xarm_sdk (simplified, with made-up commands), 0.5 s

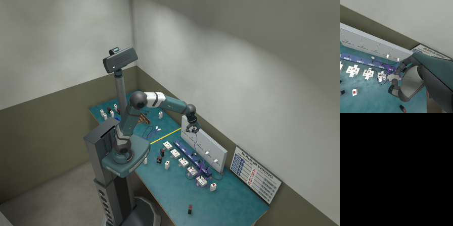R 336 389 427, -31 -24 -92, 66 64 -39, 4, tips 17 33 107, 20 59 109, 6 45 63. Base. Camera 838 -699 1617, -40 65 -65, 84 53 1
arm.set_servo_cartesian([335.6, 388.9, 427.1, -157.0, -2.3, 133.0])
arm.set_gripper_position(34)
arm.move_thumb(17.4, 33.0, 106.6)
arm.move_index(19.6, 58.9, 109.4)
arm.move_middle(6.0, 44.9, 62.6)
base.move(0.0, 0.0, 0.0)

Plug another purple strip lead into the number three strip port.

arm.set_servo_cartesian([336.1, 388.5, 472.4, -162.2, -9.6, 115.1])
arm.set_gripper_position(0)
arm.move_thumb(19.5, 45.4, 100.4)
arm.move_index(21.1, 43.9, 99.5)
arm.move_middle(6.0, 44.9, 62.7)
